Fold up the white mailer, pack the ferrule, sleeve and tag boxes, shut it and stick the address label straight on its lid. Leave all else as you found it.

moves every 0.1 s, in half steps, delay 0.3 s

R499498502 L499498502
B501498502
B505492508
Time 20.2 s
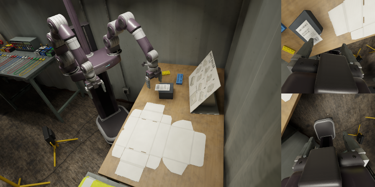C543 R400687460500600500418500443094e377568480 L504690476500600499418500443094e468585513

B511484516
B516477524
R495502494 B521469531
B526463538
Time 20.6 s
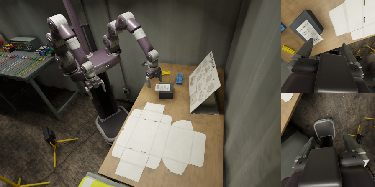C543 R401687459499600500419499441094e377568479 L504690477500600499419500442094e467586513

B530458544
B532454548
B536449553
B538447555
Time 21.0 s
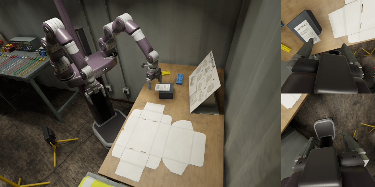C543 R403687444500600500425500433094e378568464 L504690473501600499425500434094e465586506

B539446557
B540446558
B539446557
B538448555
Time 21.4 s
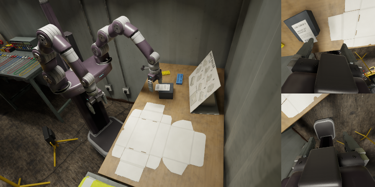C543 R411687423500600500437500422094e382568440 L506690468501600499437500422094e461586495

B536450552
L498498503 B533453549
B529459543
B525464537
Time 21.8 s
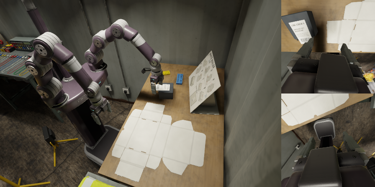C543 R423687403500600500452500412094e392568414 L508690464501600500452500412094e460586483

B520470530
B516477524
B511485516
B505492508
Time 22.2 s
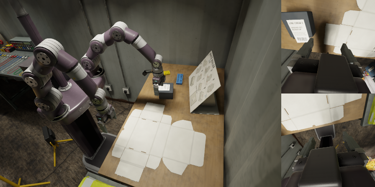C543 R434687389500600500463500407094e402567395 L511690460501600500463500407094e460585473

hold
hold
hold
hold
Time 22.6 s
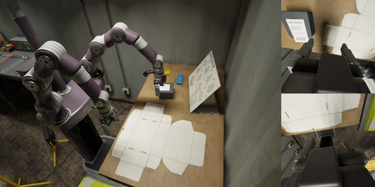C543 R438687385499600500467500406094e406567389 L512690459501600500467500406094e461585469

hold
hold
hold
hold
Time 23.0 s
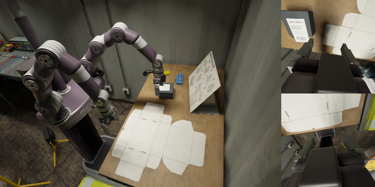C543 R437687386500600500467500406094e407568389 L511690460501600500467500406094e461586469

R525512473 L500530473
R550526445500500500460 L504564444500500500460
R561532433500500500460 L507578430502500501460
R563530432500500500460 L506572435500500500460
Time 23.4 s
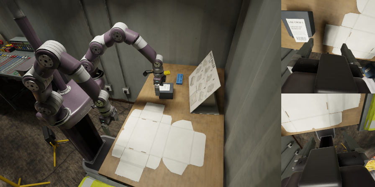C543 R438687385500600500467500406094e406568389 L512691459501600500467500406094e461585469

R559528434498500499460 L500542463498500499460
R553528438498500499460 L496510489498500499463
R555526439500500497483
R559528437
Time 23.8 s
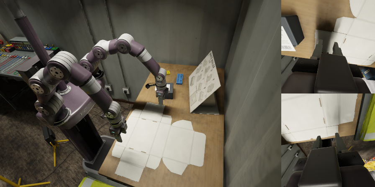C543 R452694371499600501467500406032e417576380 L513707446499600500467500406023e466598460

R561530433 L500500500
R560530435
R560530435
R555526442
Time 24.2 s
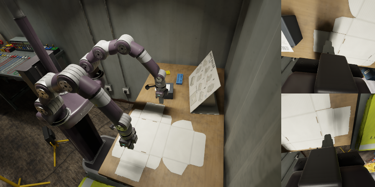C543 R465701357499600501467501406000e426586372 L513707445500600500467500406000e467599459

R532516464
R509504487
hold
hold
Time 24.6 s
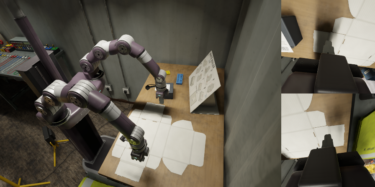C543 R477707344499600501467501406000e433599364 L513707445500600500467500406000e467599459

hold
hold
hold
L497496500
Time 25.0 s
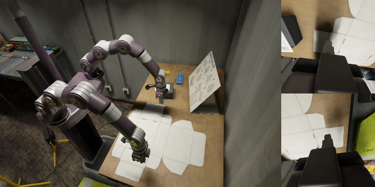C543 R478707344500600500467500406000e433601363 L513707445500600500467500406000e467599459

hold
hold
hold
R512534491 L520534493
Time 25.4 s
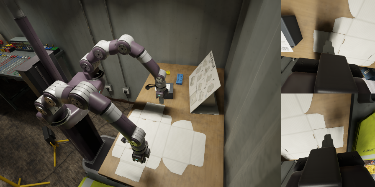C543 R478707344500600500467500406000e433601363 L513707445500600500467500406000e467599459

R523570482498502499500 L541568485500502500500
R524586481 L543584485
R518586486500502500500 L533584489
R506572495 L516574495500502497500
R497554500 L503558500
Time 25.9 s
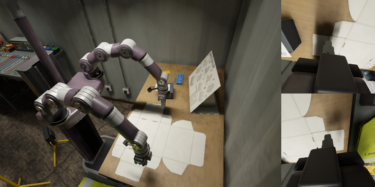C543 R480715342500600500466500406000e436608362 L517714444500600500466500406000e470608458

R496536502 L497538500
R499520502 L497522500
R500508500 L497510500
hold
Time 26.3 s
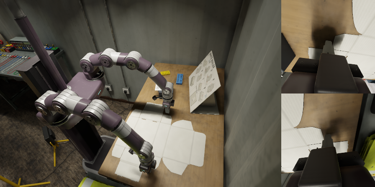C543 R483731340499600500466500406000e439624360 L522731442500600500465500406000e474625457

hold
R502504511 L493504492
R503500520 L486502485
R503500520 L486502485
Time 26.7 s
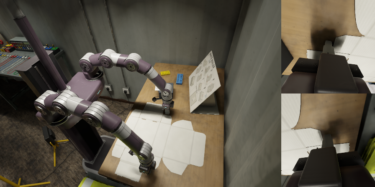C543 R483733340500600500466500406000e439626360 L522733442501600500465500406000e474627457

R502498511 L492500491
L494498495
R499494504 L494496495
R501488506 L494490495
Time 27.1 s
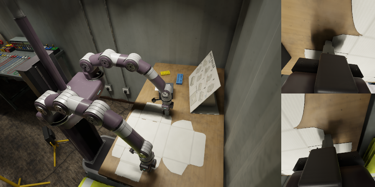C543 R484733342500600500466499406000e440625361 L521733440501600500466500406000e474626455

R500484507 L492484494
R500476510 L492476491
R502468514 L491468488
R505464516 L491466486
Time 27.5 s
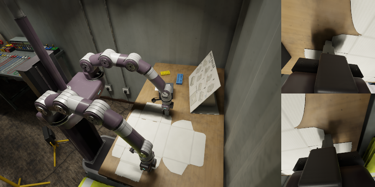C543 R484732342499600499466499406000e440624362 L521732440501600501466501406000e473625455

R505466521 L490468480
R507470525 L489470477
R506476522 L488476479
R500488507 L495488494
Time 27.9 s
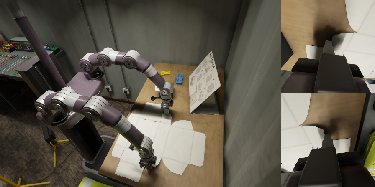C543 R484726344499600499466499406000e440619363 L520726439501600501466501406000e472620454

R492504487 L502504514
R485542469 L509542532
R484570464 L512570538
R489552474 L505552526
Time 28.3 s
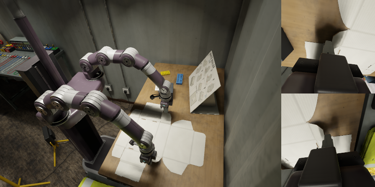C543 R485721346499600499466499406000e439615365 L519721436501600501466501406000e471616453

R494516491 L500516510
L498498503
hold
hold
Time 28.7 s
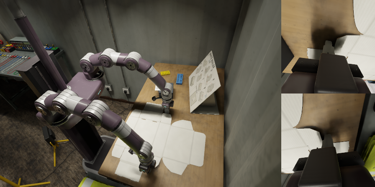C543 R483732340499600500466500406000e439624360 L522732442500600500465500406000e474625457

hold
R505498514 L495498486
R509496524 L491492476
R507482525 L489478477
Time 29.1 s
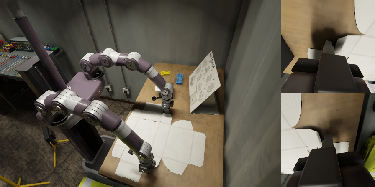C543 R483732340500600500466500406000e439624360 L522732442500600500465500406000e474625457

R505466521 L489466482
R507462525 L488464476
R509464532 L486468472
R510470537 L485472467
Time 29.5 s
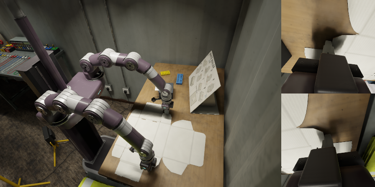C543 R484730343500600500466500406000e440622362 L521730439501600500466500406000e473623455

R514478542 L482478460
R516488549 L478488452
R519490551 L479494447
R517500555 L479502447
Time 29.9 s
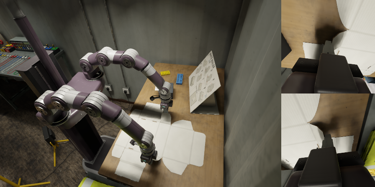C543 R486722349500600499466499406000e440616366 L519722433501600500466500406000e471617452

R515514553 L477514451
R513524547 L481524459
R511528536 L485530467
R507532525 L488532476
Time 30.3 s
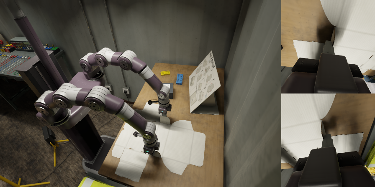C543 R491721360500600500466500406000e442615373 L515721422501600500465500406000e468617445

R504534518 L492532484
R502530511 L494530491
R499520504 L495520496
R497492498 L499492504
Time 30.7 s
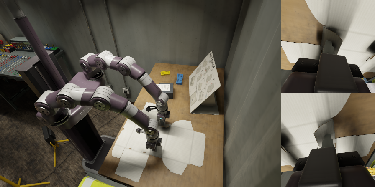C543 R493727368499600500466500406000e444621378 L512727414500600500465500406000e466623440

R494466488 L502468514
R487450468 L511452533
R479448447 L516448552
R475464439 L519462561
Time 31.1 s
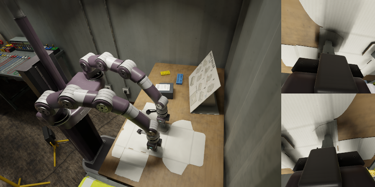C543 R494730369500600500466500406000e445624378 L511730413500600500465500406000e466626439

R469480440 L517478565
R441490459 L485490571
R414494479 L447496575
R396500493 L424498573
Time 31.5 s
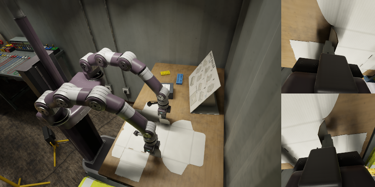C543 R490721359500600500466500406000e442615372 L515721423500600499465500406000e468616446

R393506503 L416504567
R396512510 L416512560
R399518512 L414518556
R399518515 L414518556
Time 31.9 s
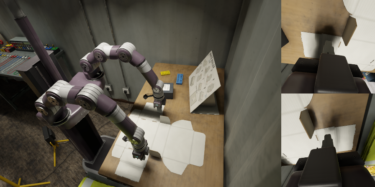C543 R473720353500600500466500406000e435606367 L506720439501600499465500406000e467606454

R399516515 L414516556
R405514514 L418514551
R413514510 L426514547
R437512508 L445510534
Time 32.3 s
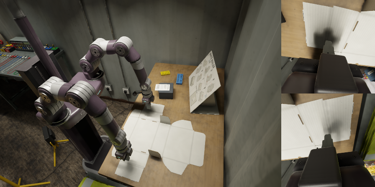C543 R451724355500600500466500406000e429601365 L487724451501600500465500406000e464601459

R471504506 L475504514
R493500502e488502506 Le522498497
Re486502505 L500498500e522498494
hold
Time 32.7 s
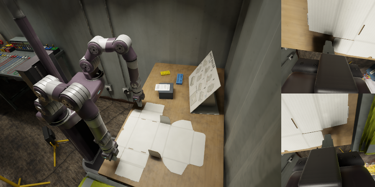C543 R433727358500600500466500406000e425601362 L472727461501600500465500406000e463600463

hold
hold
R500518507 L497520498
R502538511 L496538492500498500500
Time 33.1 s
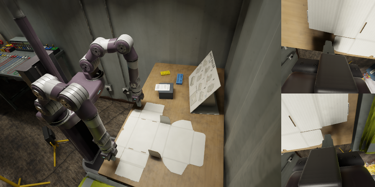C543 R432727358500600500466500406000e424601363 L471727461500600500466500406000e465600463

R503532510500498500500 L496532492
R501516506 L496514495
R501504508 L493504492
R501502513 L493500490
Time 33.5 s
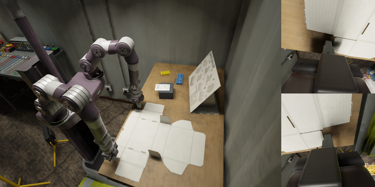C543 R432732359500600500466500406000e426605363 L471732460500600500466500406000e467605461

R502502511 L494500491
R502500507 L498500493
R502498504 L498496496
R501496506 L497494498
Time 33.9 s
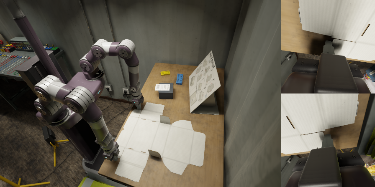C543 R433733361500600500466500406000e427607364 L470733459500600500467500406000e467606459

R501490506 L497490498
R498484506 L495486496
R500476507 L495476494
R502468511 L493468490
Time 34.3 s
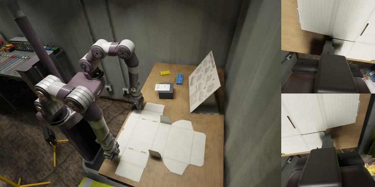C543 R433733361500600500466500406000e427607365 L470733458500600500466501406000e466606459

R504466515 L492466487
R506468519 L492468484
R506470522 L490472480
R506474522 L490476483
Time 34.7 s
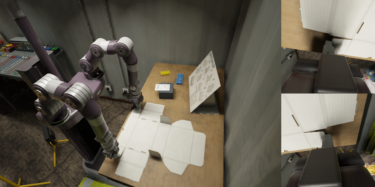C543 R434728362500600500466500406000e426602366 L470728457501600500467501406000e464601458

R501486506500500500500 L497488498
R493504485 L504504518
R488540469e534536453 L511540533e508506513
R484570464e545564442 L512570538
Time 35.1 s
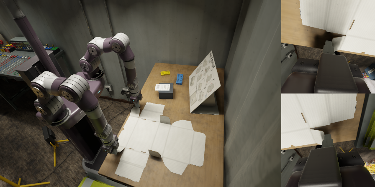C543 R435721365500600500466500406000e424595370 L469721454500600500467500406000e460595457

R488554476 L508554526
R496516492 L503516510
hold
hold
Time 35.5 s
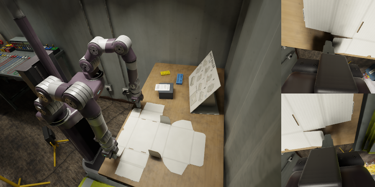C543 R433730360499600500466500406000e429603362 L470730460500600500466500406000e464603461

L497498500
hold
hold
R500500500
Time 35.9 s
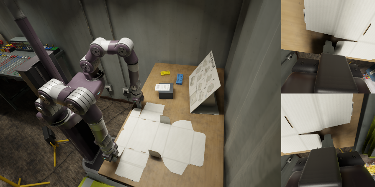C543 R432732359500600500466500406000e429605361 L471732461500600500466500406000e465605462

hold
hold
hold
R503498512 L495500486
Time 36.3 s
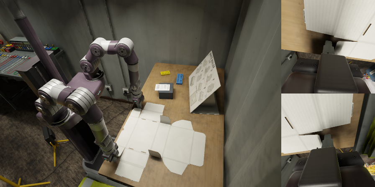C543 R433732358500600500466500406000e429605361 L471732461500600500466500406000e465605462

R507494525 L489496474
R505480524 L488482476
R505466521 L491466481
R505464524 L489462477
R506466529 L489466472
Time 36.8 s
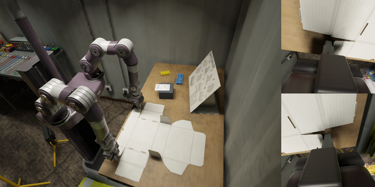C543 R433732361500600500466500406000e430605363 L470732458500600500466500406000e464605460

R509472534 L487472468
R512476541 L486478462
R500500500500500500510 L500500500500500500500
R501494498500500500505
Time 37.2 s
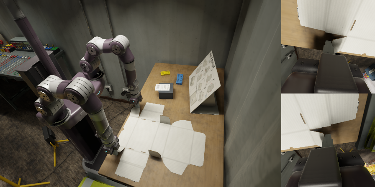C543 R435724366500600500466500406000e429597368 L468724453500600500466500406000e459597456

hold
hold
hold
hold
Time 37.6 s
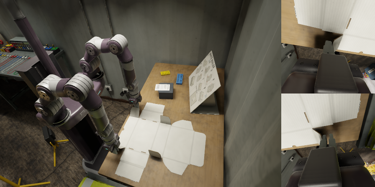C543 R436722367500600500466500406006e429596370 L468722451500600500466500406000e458596455

R502494511 L493492490
R505490526 L486486475
R512488541 L481486461e473490473
R518492550 L480492453e471496466
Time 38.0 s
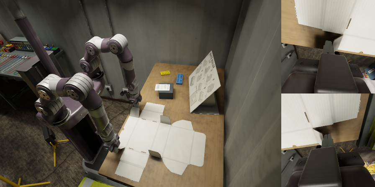C543 R436722367500600500466500406000e429595370 L468722451500600500466500406000e458596455

R517502555 L481504449e477506461
R518514553 L481516449e482518457
R517524545501500498500 L482524457
R517526535 L487526468
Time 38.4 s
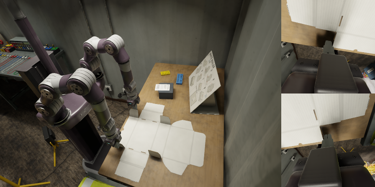C543 R438720375500600500466500406000e431594378 L464720443500600500466500406000e453594449

R511528526 L491530476
R508530516 L492534484
R504528511 L494530491
R502518504 L498520496
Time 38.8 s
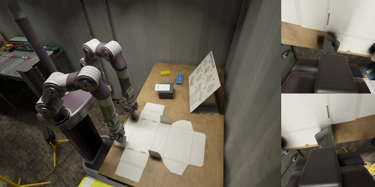C543 R441725385500600499466500406000e434599387 L461725434500600500466500406000e450599441

R498492496 L500492503
R495466486 L503464512
R488452469 L511450533
R480450450 L516450552
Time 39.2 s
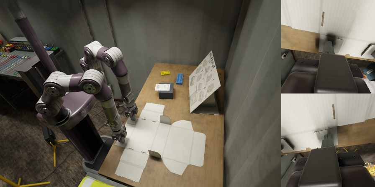C543 R443731388500600500466500406000e434605389 L460731431500600500466500406000e451605438

R475464439e493464445 L522464561e503476532
R476482435e490482443 L525482563e522484551
R489496424e486498438 L543494564e531496553
R502502417e486508435 L557500562e536506556
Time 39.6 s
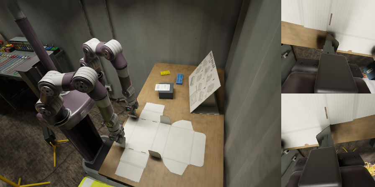C543 R440722381501600500466500406000e429596383 L462722438500600500466500406000e451596445

R507502413e487510436 L562500561
R508502412e488512439 L565502560
R510502413e487514443 L566504559
R512504412 L567506557
